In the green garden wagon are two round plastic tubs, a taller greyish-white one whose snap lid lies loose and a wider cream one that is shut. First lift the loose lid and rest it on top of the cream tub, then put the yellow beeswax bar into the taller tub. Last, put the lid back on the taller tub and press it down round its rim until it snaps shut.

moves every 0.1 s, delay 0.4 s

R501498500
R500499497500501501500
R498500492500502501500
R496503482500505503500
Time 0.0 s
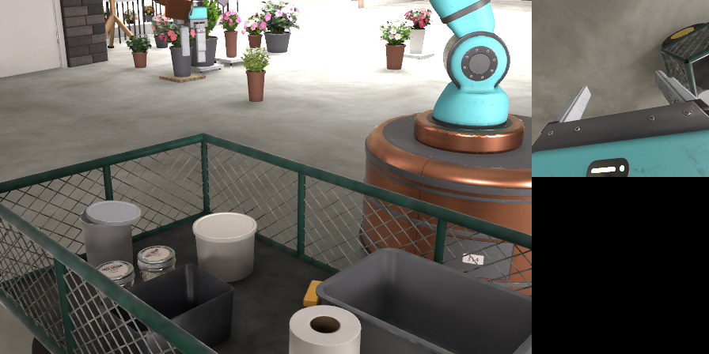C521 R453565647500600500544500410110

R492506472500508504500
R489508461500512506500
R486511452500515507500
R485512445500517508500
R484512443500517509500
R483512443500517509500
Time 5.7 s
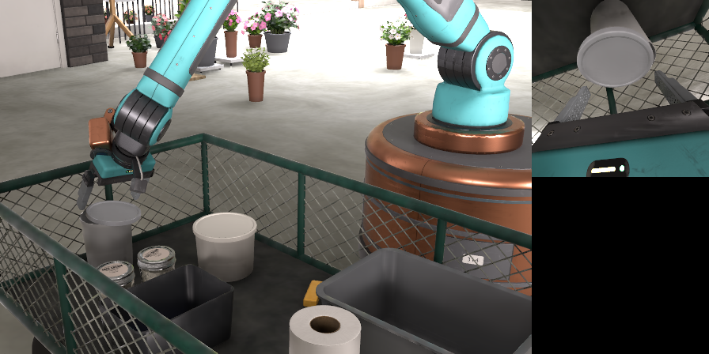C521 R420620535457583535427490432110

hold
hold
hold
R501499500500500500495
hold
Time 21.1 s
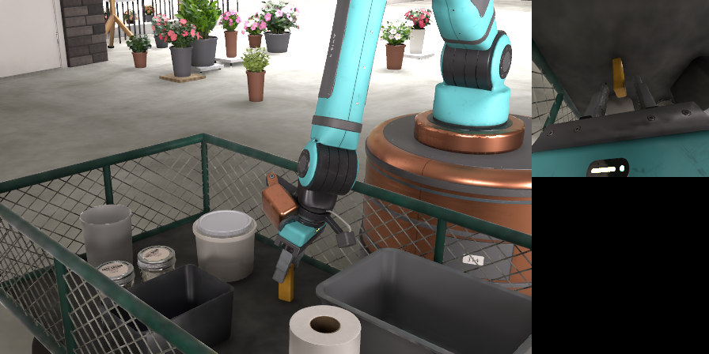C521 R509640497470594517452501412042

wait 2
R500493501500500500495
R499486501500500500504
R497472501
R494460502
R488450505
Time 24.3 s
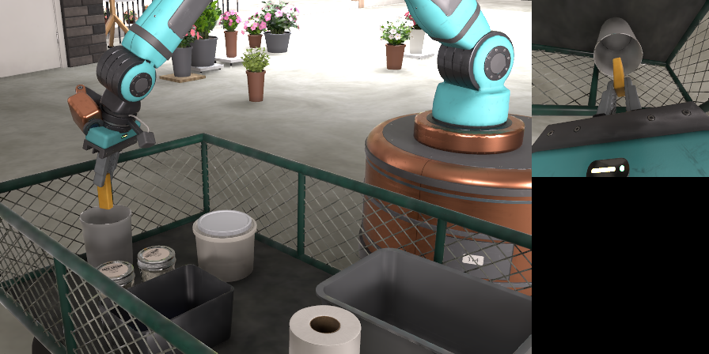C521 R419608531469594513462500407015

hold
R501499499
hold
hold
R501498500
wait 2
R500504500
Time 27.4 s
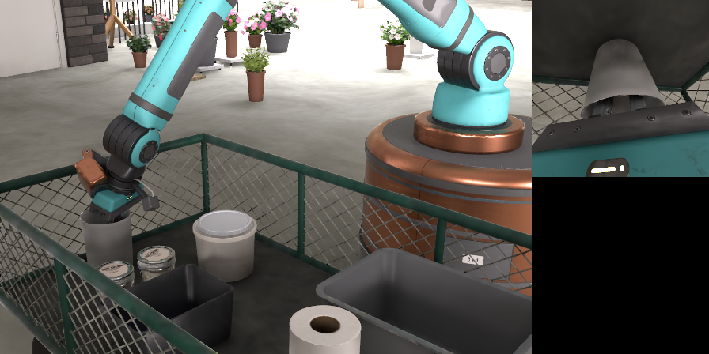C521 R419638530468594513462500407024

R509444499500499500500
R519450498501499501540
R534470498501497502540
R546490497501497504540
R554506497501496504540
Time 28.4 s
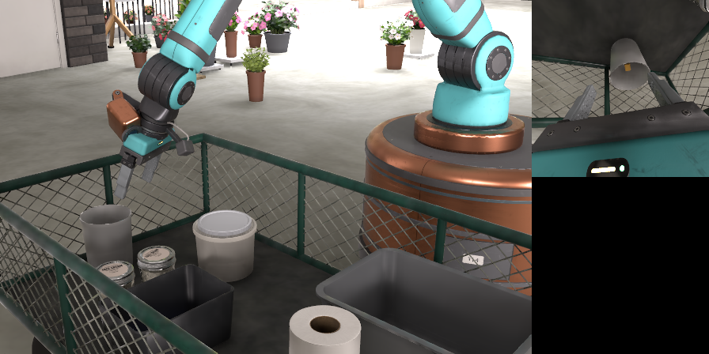C521 R438611529463592513467500406099

R551511496501496503500
R544510497501497503500
R529510499501498502500
R514511500
R504508500
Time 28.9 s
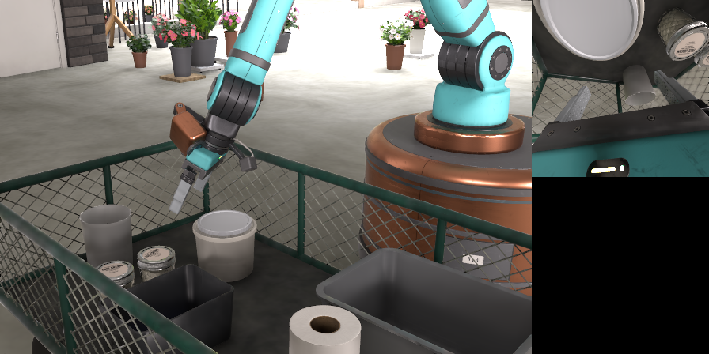C521 R464616528456589512473500404110

hold
hold
hold
hold
hold
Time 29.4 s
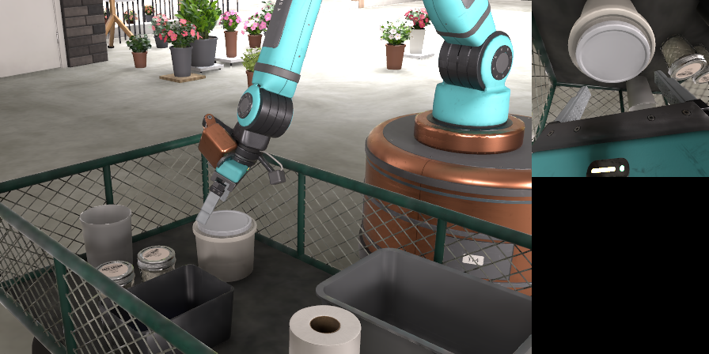C521 R474621527454588512476500403110

R500499502
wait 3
R500502501
R500505501
R500509501
R500510500
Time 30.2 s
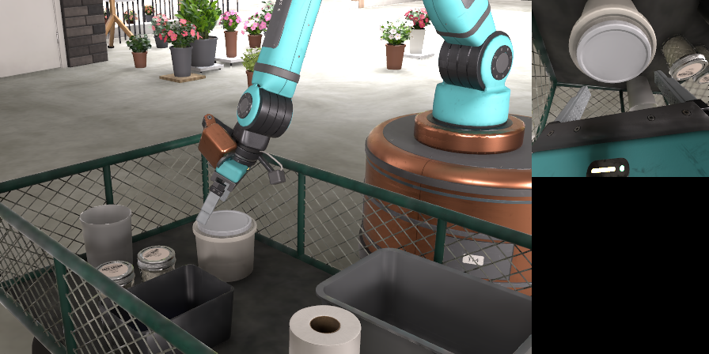C521 R473621527454588512476500403110

R500509500
R500507500
hold
hold
hold
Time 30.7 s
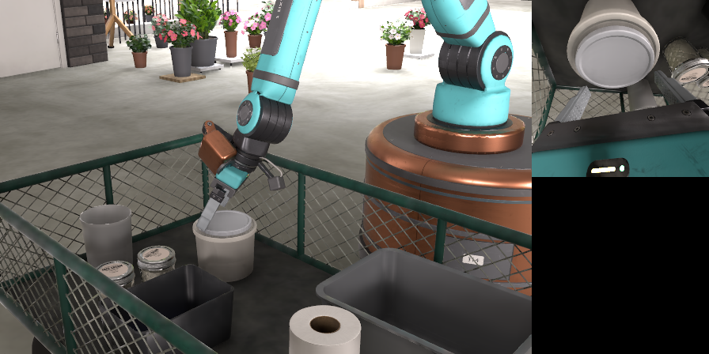C521 R473625527454588512476500403110

R501499501500499500495
hold
R501499501500500500495
R500499500
R500499500500500500495
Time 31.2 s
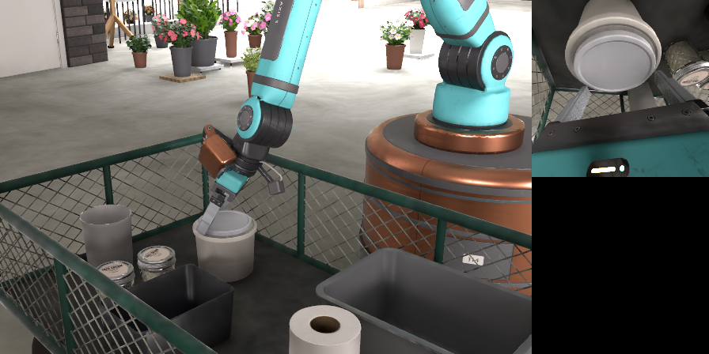C521 R473627527454588512476500403109

hold
R500499501499500500495
hold
hold
R501499500500500500500
hold
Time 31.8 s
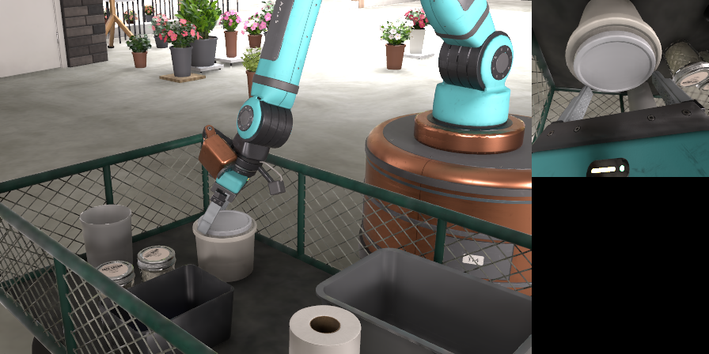C521 R473627527454588512476500403102

hold
R499494501
R496488501500501500500
R486483503499504499500
R474482505499507498500
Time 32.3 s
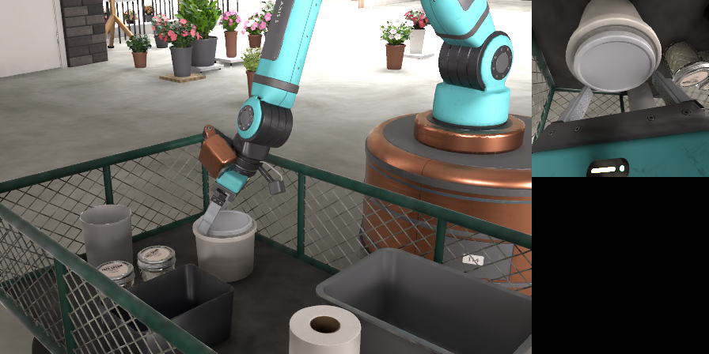C521 R473627527454588511476500403102

R459486507498512498500
R449490509498515497500
R443493510498516497500
R442494511498516497500
R442494510498516497500
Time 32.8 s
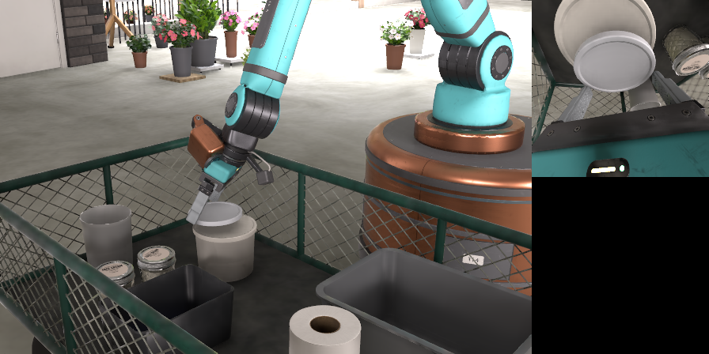C521 R467621528456589513470500404102

R442494510498517497500
R442493509498517497500
R444494509498516498500
R449494508498514498500
R457496507499512498500
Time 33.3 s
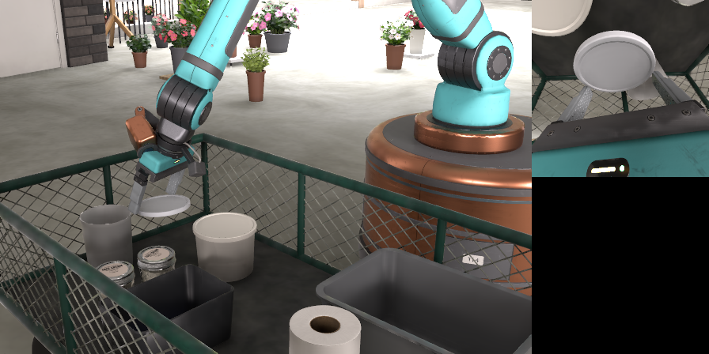C521 R441619532466592521447499415102

R471501505499508499500
R485506503500505500500
R495505501
R499502500
hold
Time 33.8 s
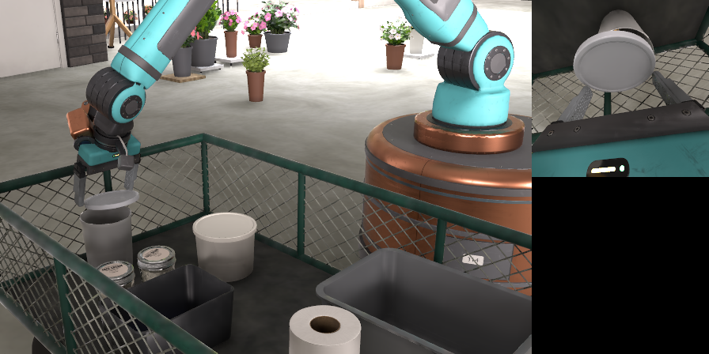C521 R417617536476594525429500430102

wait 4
R501498499
hold
hold
hold
R500504501
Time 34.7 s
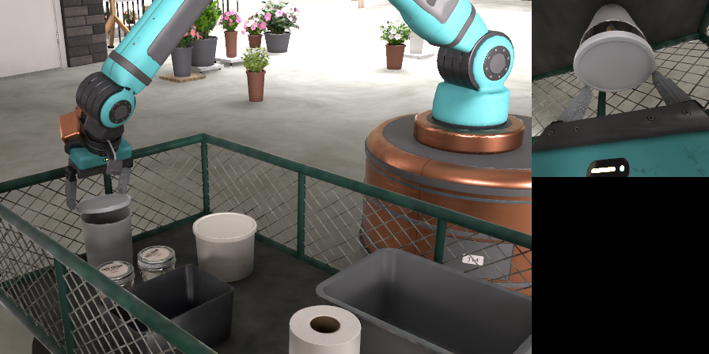C521 R414619536476594526427500432102

R499508501499500500500
R500509500
R501506499
R502502498
R503501497501500501500
R503500497503500502500
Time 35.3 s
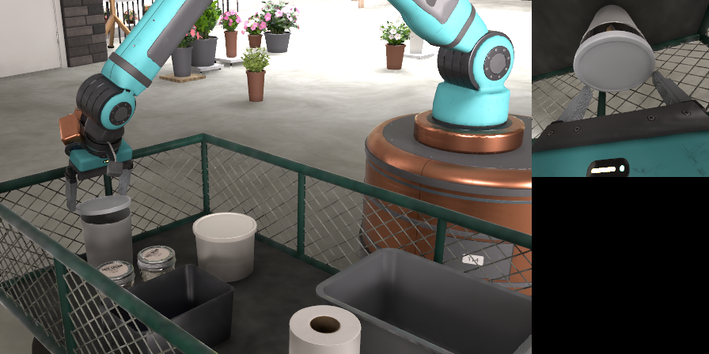C521 R414621536477594526427500432102

R503500498504500504500
R502500498505500504500
R502500498505500505500
R502501499505500504500
R501501499505500504500
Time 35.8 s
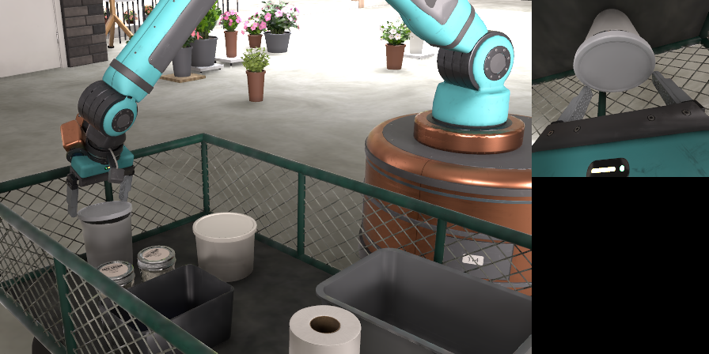C521 R415623535476593526427500432102

R501500500503500503500
hold
hold
R500500500
hold
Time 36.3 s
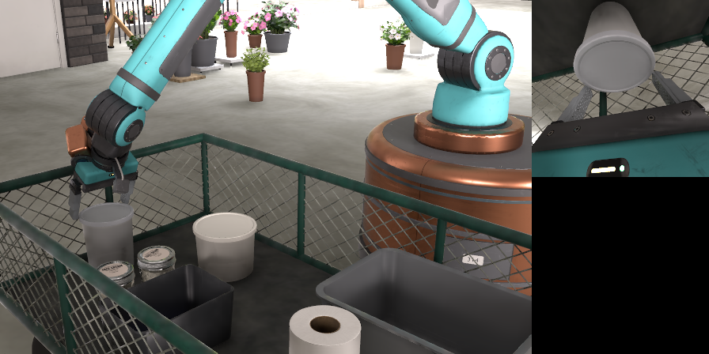C521 R416624534469589533427500432102

R500499500500500500510
hold
hold
hold
hold
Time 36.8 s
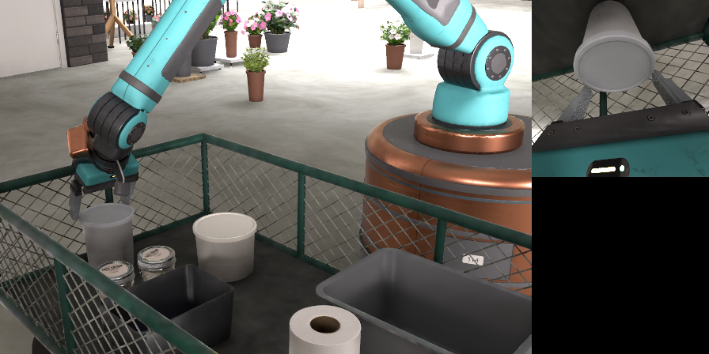C521 R416624534468588535427500432102

R501492500
R501487500
R504487497
R507492494499500499478
R509496492
R508498492499500499500
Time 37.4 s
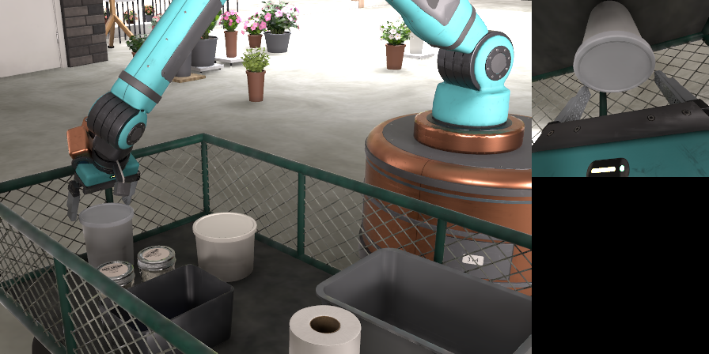C521 R416624534468588535427500432110

R506501495
R503505498
R501507500
R500507501
R500506501
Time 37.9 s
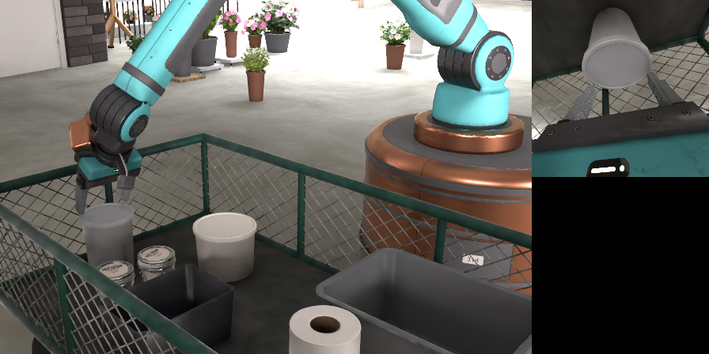C521 R419620531469589534427500432088

R500509502
R501512502
R501514502
R500516502
R500518503
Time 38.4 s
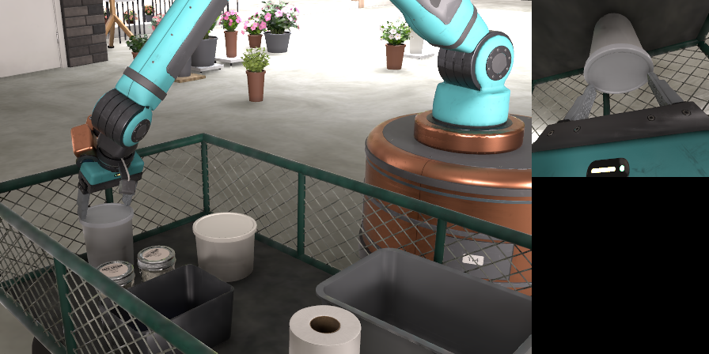C521 R419622531469589533427500432088

hold
R501519503
hold
hold
R500515502
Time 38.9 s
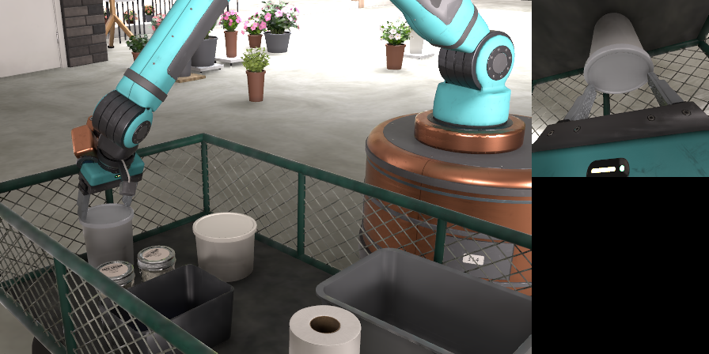C521 R419623531469589534427500432088

R500509502
R501500501
R501489500
R502474499
R503459497499500500522
R509450492
R513450486
R516454483
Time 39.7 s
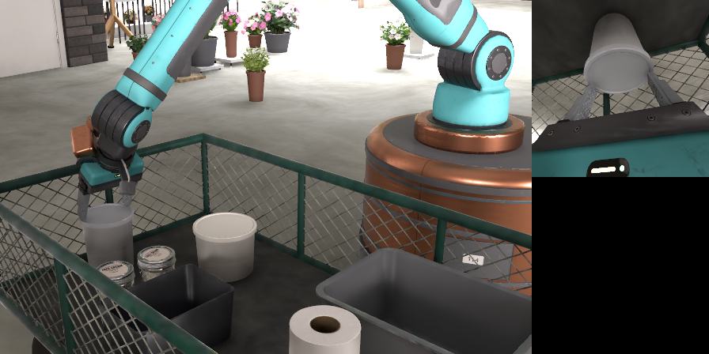C521 R419622531469589534427501432088

R516462483
R512472487
R508482491
R504490496
R502496499
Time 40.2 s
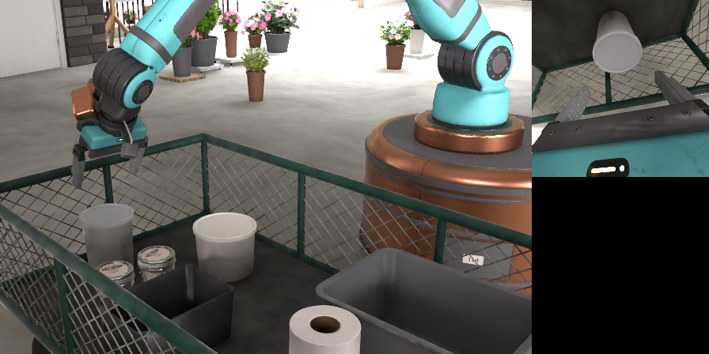C521 R423602526469589533427500432110

hold
hold
hold
hold
hold
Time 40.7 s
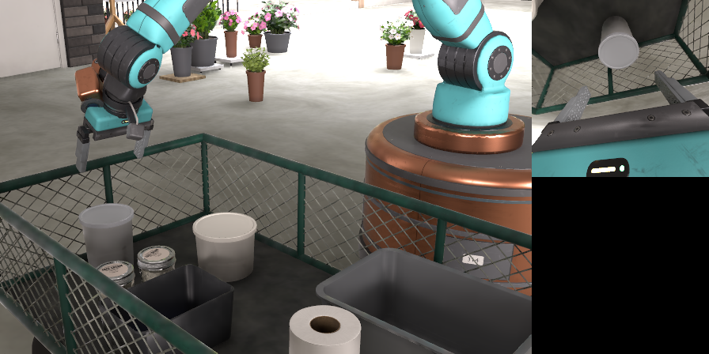C521 R427594523469589533427500432110

hold
hold
hold
hold
hold
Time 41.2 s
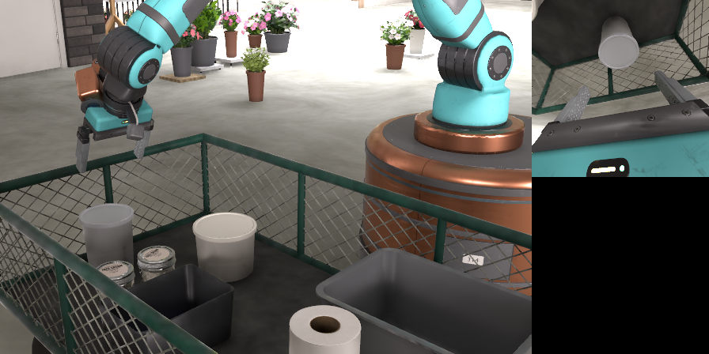C521 R427595523469589533427500432110

hold
hold
hold
hold
hold
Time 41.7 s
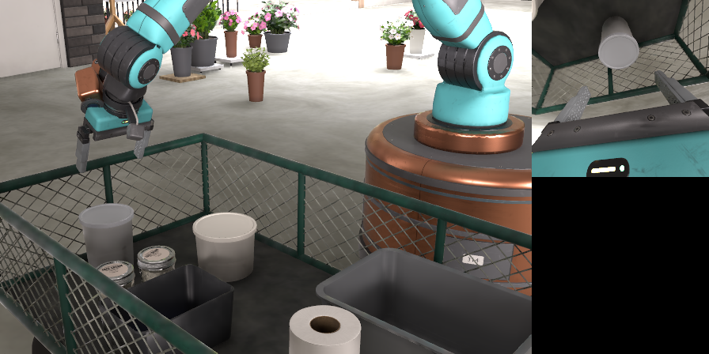C521 R427595523469589533427500432110

done
